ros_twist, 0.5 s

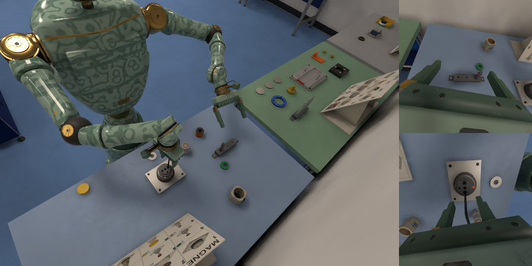R 535 -8 127, 0 0 -100, -98 -19 0, 50. L 554 321 160, 82 -12 -57, -15 -99 0, 110. Base. Camera 846 -204 855, -38 42 -82, 63 77 10

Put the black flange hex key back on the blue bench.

right_twist: {linear: {x: -0.010, y: -0.002, z: 0.116}, angular: {x: 0.12, y: -0.39, z: -0.40}}
right_gripper: {position: 0.047}
left_twist: {linear: {x: 0.000, y: 0.000, z: 0.000}, angular: {x: 0.00, y: 0.00, z: 0.00}}
left_gripper: {position: 0.110}
cmd_vel: {linear: {x: 0.000, y: 0.000}, angular: {z: 0.000}}
